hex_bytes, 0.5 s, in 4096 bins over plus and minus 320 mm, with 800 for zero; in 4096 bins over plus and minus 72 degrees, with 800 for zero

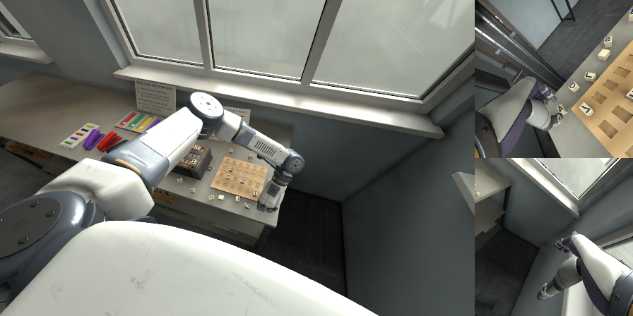R 548 369 23, 0 100 0, 38 0 93, 96, tips 15 -12 123, 21 106 124, 4 106 125, -13 107 122, -28 104 102. L 107 629 238, 0 100 0, 58 0 82, 16, tips 15 -25 124, 15 -69 126, 6 -44 74, -10 -40 66, -21 -39 60. Base. Head 22 53. Camera 673, 0 80 60, 100 0 0

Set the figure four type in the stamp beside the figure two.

8008008008008008000008008008008008008008008008008008008008008008008007FF8778008007F8D52800800800800800800800800800800800800800800800800800800800800
